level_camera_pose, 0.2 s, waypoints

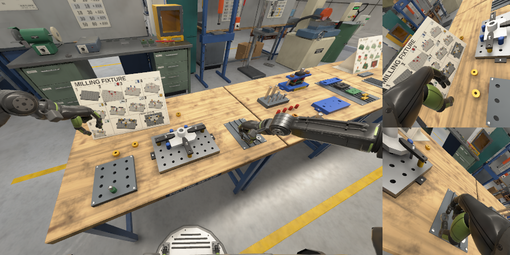R 267 520 422, 0 100 1, -36 -1 93, 9, tips 18 29 107, 18 63 108, 6 43 67, -10 40 59, -21 40 54. L -410 402 377, 0 100 -1, -40 0 -92, 29, tips 15 -25 124, 23 -69 125, 6 -69 126, -10 -40 66, -21 -39 60. Base. Head -1 46. Camera 565, 0 72 69, 100 0 0
R567630355500600501464499593009t500500500i500500500m500500500r500500500l500500500 L398601344500600499460500408029t500500500i500500500m500500500r500500500l500500500 B500500500 E500500

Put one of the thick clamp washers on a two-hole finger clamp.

R542624355500600500464500593000t500503498i501495498m500501498r500500499l500500499 L397601345500600499460499408029i500499500r500500499 E499499
